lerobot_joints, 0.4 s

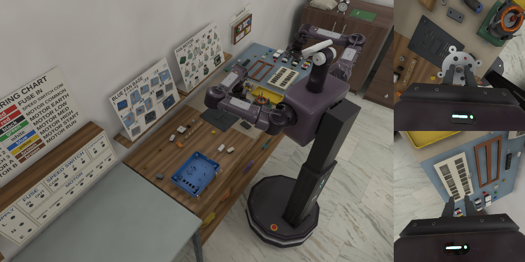R joints 128 74 -127 97 -75 -6 21, 516 -477 237, 30 -16 -94, 95 1 30, 24. L joints 104 31 -104 106 -71 5 114, 478 66 198, 11 -13 -99, -78 -63 -1, 24. Torso joints 761. Base. Camera -436 1002 1440, 54 -37 -76, -61 -79 -6
{"right_j1.pos": 128.1, "right_j2.pos": 74.4, "right_j3.pos": -127.2, "right_j4.pos": 96.8, "right_j5.pos": -75.4, "right_j6.pos": -5.6, "right_j7.pos": 20.7, "right_grip.pos": 22, "left_j1.pos": 104.2, "left_j2.pos": 31.3, "left_j3.pos": -104.1, "left_j4.pos": 106.0, "left_j5.pos": -71.3, "left_j6.pos": 5.2, "left_j7.pos": 114.0, "left_grip.pos": 22, "t1.pos": 761.1, "forward.pos": 0.0, "left.pos": 0.0, "turn_left.pos": 0.0}

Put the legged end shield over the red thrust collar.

{"right_j1.pos": 128.2, "right_j2.pos": 74.4, "right_j3.pos": -127.1, "right_j4.pos": 96.9, "right_j5.pos": -75.5, "right_j6.pos": -5.6, "right_j7.pos": 20.8, "right_grip.pos": 22, "left_j1.pos": 107.6, "left_j2.pos": 14.5, "left_j3.pos": -103.8, "left_j4.pos": 98.3, "left_j5.pos": -69.3, "left_j6.pos": 10.1, "left_j7.pos": 119.7, "left_grip.pos": 0, "t1.pos": 760.5, "forward.pos": 0.1, "left.pos": -0.1, "turn_left.pos": 0.0}
